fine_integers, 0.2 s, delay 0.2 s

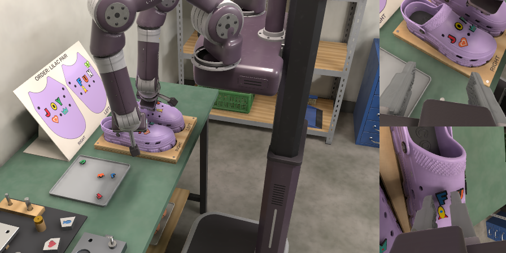R 355 -23 124, 23 -59 -78, 2 -80 61, 22. L 320 220 192, 32 -64 -70, -91 -40 -5, 70. Base. Camera -174 1099 903, 26 -77 -58, -95 -31 -1
35528,-2348,12355,24784,1189,2766,2197,31964,21951,19183,21533,-14420,9423,6969,0,0,0

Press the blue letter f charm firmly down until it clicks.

35632,-2855,11550,24674,2376,2403,2197,31986,21945,19155,21534,-14419,9418,6969,-1,1,0
